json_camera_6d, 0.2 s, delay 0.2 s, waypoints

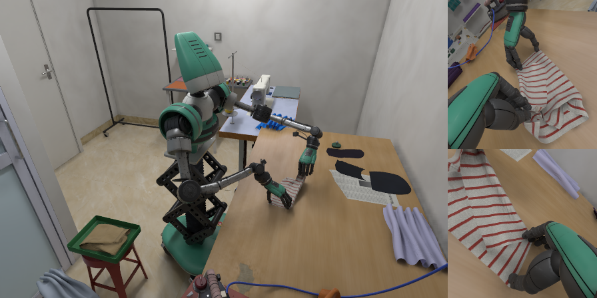R 260 261 1355, 3 86 51, 96 11 -24, 72, tips 15 16 124, 21 102 125, 4 104 126, -13 102 122, -27 98 106. L 408 125 1443, -1 87 49, 52 -41 75, 0, tips 15 -41 125, 21 -52 126, 3 -49 126, -12 -47 122, -28 -49 109. Base. Camera 1731, -1 -86 -51
{"right": {"position": [0.260, 0.261, 1.355], "rotation": [0.267, -0.496, 0.826, 0.963, 0.113, -0.244], "gripper": 0.072, "thumb": [0.015, 0.016, 0.124], "index": [0.021, 0.102, 0.125], "middle": [0.004, 0.104, 0.126], "ring": [-0.013, 0.102, 0.122], "little": [-0.027, 0.098, 0.106]}, "left": {"position": [0.408, 0.125, 1.443], "rotation": [-0.854, -0.264, 0.449, 0.521, -0.414, 0.747], "gripper": 0.000, "thumb": [0.015, -0.041, 0.125], "index": [0.021, -0.052, 0.126], "middle": [0.003, -0.049, 0.126], "ring": [-0.012, -0.047, 0.122], "little": [-0.028, -0.049, 0.109]}, "base": [0.000, 0.000, 0.000]}

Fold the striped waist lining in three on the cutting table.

{"right": {"position": [0.259, 0.262, 1.355], "rotation": [0.263, -0.500, 0.825, 0.964, 0.107, -0.242], "gripper": 0.073, "thumb": [0.015, 0.015, 0.125], "index": [0.021, 0.104, 0.125], "middle": [0.004, 0.103, 0.125], "ring": [-0.012, 0.102, 0.122], "little": [-0.027, 0.099, 0.105]}, "left": {"position": [0.417, 0.126, 1.437], "rotation": [-0.857, -0.256, 0.448, 0.516, -0.416, 0.749], "gripper": 0.000, "thumb": [0.018, -0.072, 0.110], "index": [0.019, -0.034, 0.118], "middle": [0.005, -0.040, 0.120], "ring": [-0.012, -0.047, 0.122], "little": [-0.028, -0.049, 0.109]}, "base": [0.000, 0.000, 0.000]}
